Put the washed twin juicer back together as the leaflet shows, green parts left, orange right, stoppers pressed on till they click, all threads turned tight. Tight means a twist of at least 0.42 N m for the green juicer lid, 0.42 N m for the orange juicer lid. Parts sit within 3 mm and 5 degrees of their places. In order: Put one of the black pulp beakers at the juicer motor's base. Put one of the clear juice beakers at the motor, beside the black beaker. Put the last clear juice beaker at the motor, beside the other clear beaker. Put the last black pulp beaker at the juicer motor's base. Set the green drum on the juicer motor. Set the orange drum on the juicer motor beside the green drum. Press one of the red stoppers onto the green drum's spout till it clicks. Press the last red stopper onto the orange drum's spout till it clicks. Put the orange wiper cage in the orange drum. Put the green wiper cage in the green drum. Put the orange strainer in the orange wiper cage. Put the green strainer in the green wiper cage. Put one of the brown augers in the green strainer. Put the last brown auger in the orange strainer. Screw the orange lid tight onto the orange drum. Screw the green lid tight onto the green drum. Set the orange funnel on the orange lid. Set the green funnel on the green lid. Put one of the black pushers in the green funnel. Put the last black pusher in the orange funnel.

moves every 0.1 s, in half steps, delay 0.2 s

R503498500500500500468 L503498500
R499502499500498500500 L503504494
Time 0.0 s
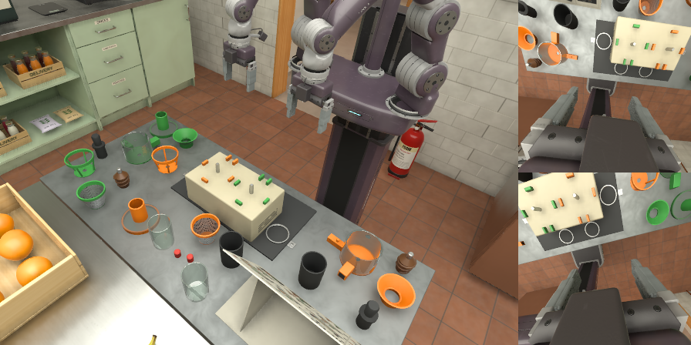C543 R489632496499600500427500568094e532524516 L538627436501600500426500568094e589526452

R491508498500492500500 L504514487500502500500
R479522497500484500500 L505532470500506500500
R466534493500476500500 L507550450500510500500
R456544490500470500500 L509564436499514501500
R448550489500464500500 L510572429499516501500
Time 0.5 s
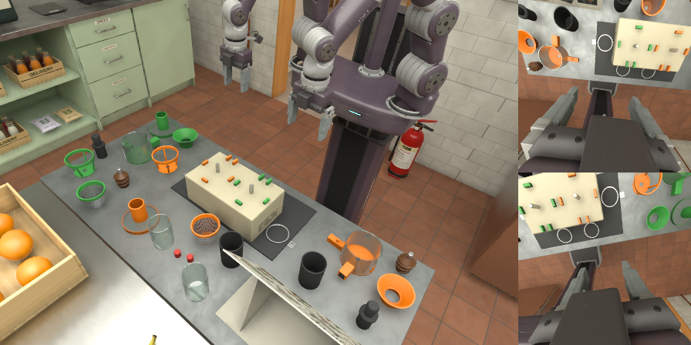C543 R486635496500600500421500562062e528525515 L539632431501600501429500570094e587527449

R447550490499462501500 L512574427499514501500
R447550490500462503500 L511574424499514501500
R448552489500464503500 L514576424497516500500
R448552489499464501500 L516576425497516500500
R447550490499462501500 L513576426497516500500
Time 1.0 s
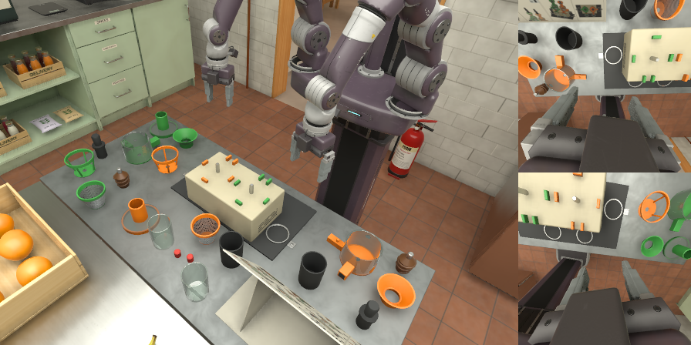C543 R471649493500600500406500533062e510534508 L541652412500600501439499579094e576537435

R447550490500462503500 L511574424499516501500
R447550490500462503500 L513576426499516501500
R447550490499464501500 L513576426497514500500
R447550490499464501500 L513574426496514502500
R447552490499462501500 L511574424496516502500
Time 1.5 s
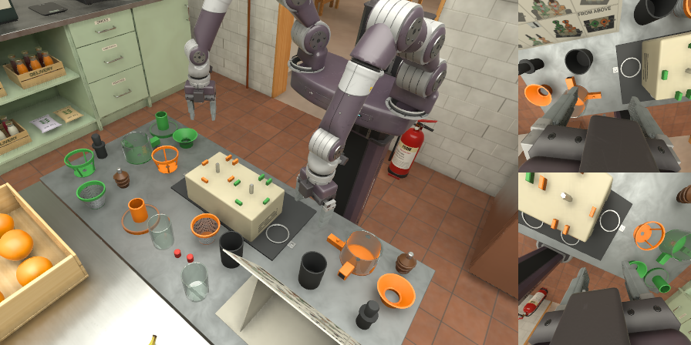C543 R457663490501600500400501499062e495547504 L544673392500600502451499587094e570554417

R451548491500464503500 L512568430497514500500
R459540492500470503500 L510558441497512500500
R468528493499478501500 L510544456499510501500
R480518495499486501500 L507528471499506501500
R489510498500490503500 L505516483
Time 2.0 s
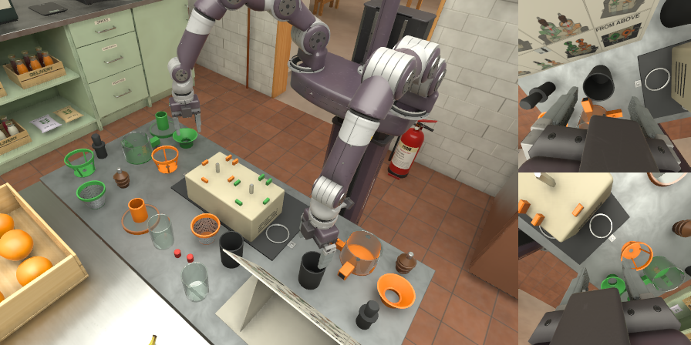C543 R444676487501600501405501468062e484562501 L546691374501600501462499593094e570573404

hold
R500500500 L501502499
hold
hold
hold
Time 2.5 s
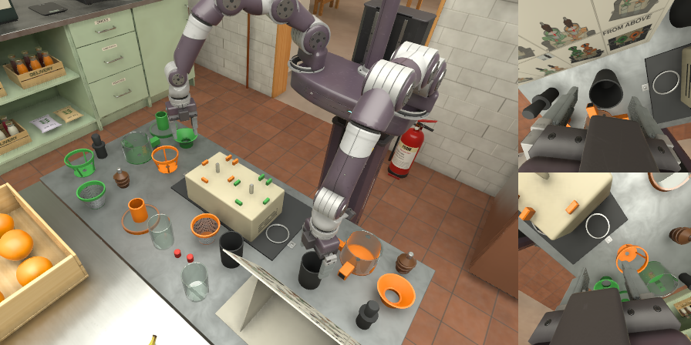C543 R441678487500600501407500463062e482566501 L547695371500600500464500593094e570578401

L503498500
R501496501
R504494501 L504496501
L504496501
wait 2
L501500501
R501498501 L507512507
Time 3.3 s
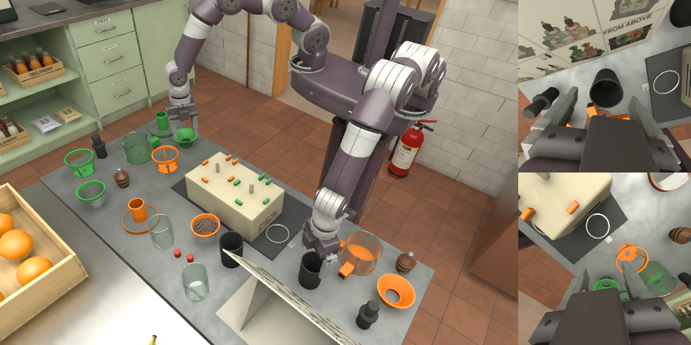C543 R441678487500600501407500463062e482566501 L547694371500600500464500593094e571578401

L511526512
L509548511
L505562507
L504558504
L504540501
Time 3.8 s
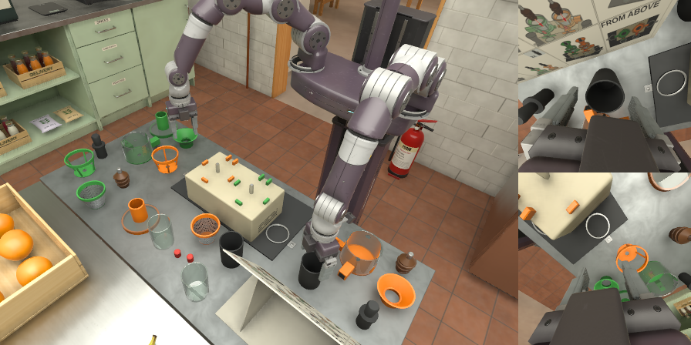C543 R441678487500600501407500463062e482566501 L548702373500600500464500593094e570582400

L503522500499502501500
L501508501
hold
hold
hold
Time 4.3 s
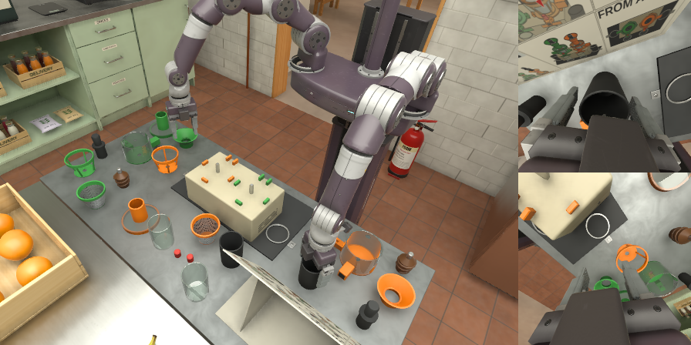C543 R441678487500600501407500463062e482566501 L548710373500600500465500594094e569591399

L503500500500500500460
L503500500500500500460
L501498501500500500460
L501498501500500500490
L501498501500500500490
L501498501500500500490
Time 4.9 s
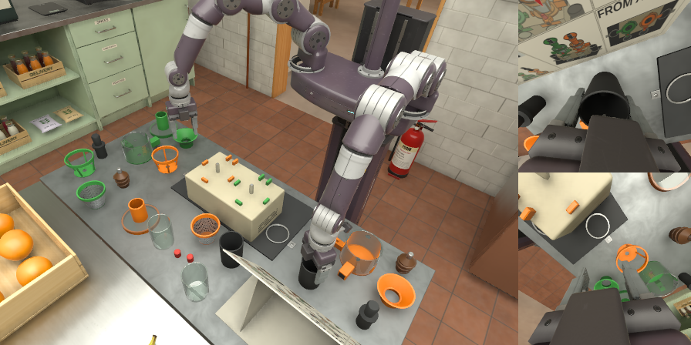C543 R441678487500600501407500463062e482566501 L548710373500600500465500594071e569591399

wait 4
L503482500
L500468503
L495460514500508500500
L486462531500518500500
L476474545500528500500
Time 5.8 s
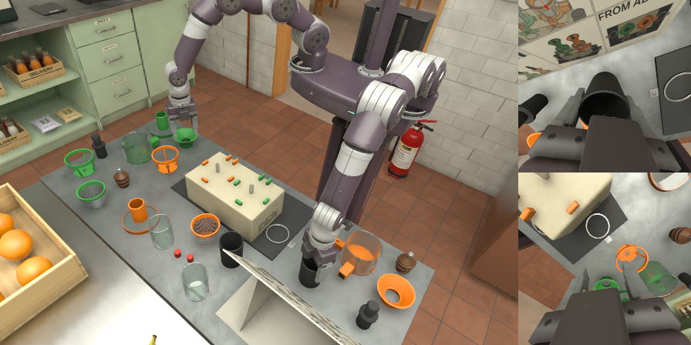C543 R441678487500600501407500463062e482566501 L548707373500600500465500594071e569588400

L471490557500534500500
L467500561500538500500
L467502564500538500500
L467500561501538501500
L468500563501538501500
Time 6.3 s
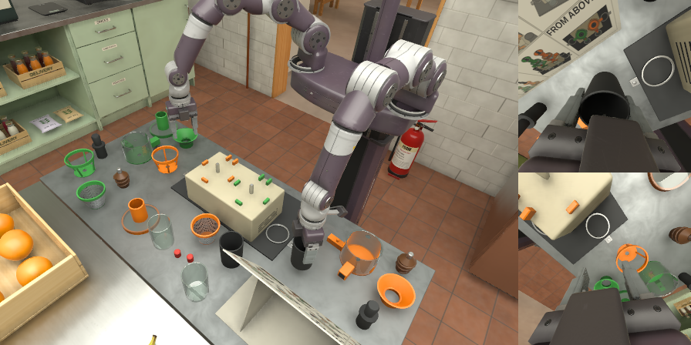C543 R441678487500600501407500463062e482566501 L541702385500600499490501600071e563582407

L467500564501538501500
L468500563500538500500
L469502558500536500500
L474502550501530501500
L484502536501522501500
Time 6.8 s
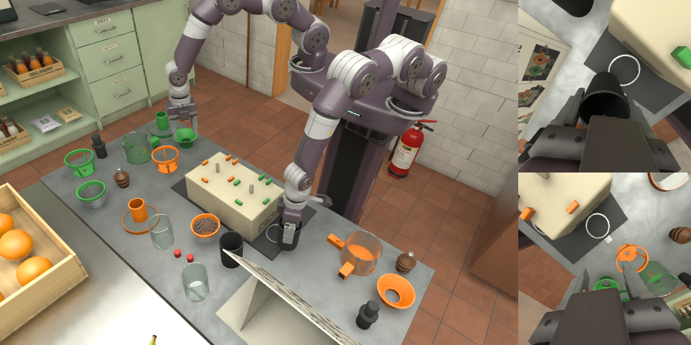C543 R441678487500600501407500463062e482566501 L532703402500600499526501597071e555581418

L490502523500514500500
L496502513500506500500
L500500506
L501500501501502501500
hold
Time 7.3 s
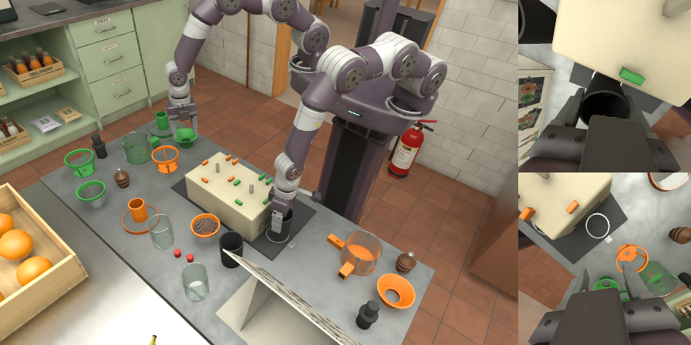C543 R441678487500600501407500463062e482566501 L527704411500600500543500590071e551582424

L503498500500500500500
hold
hold
hold
L500502503
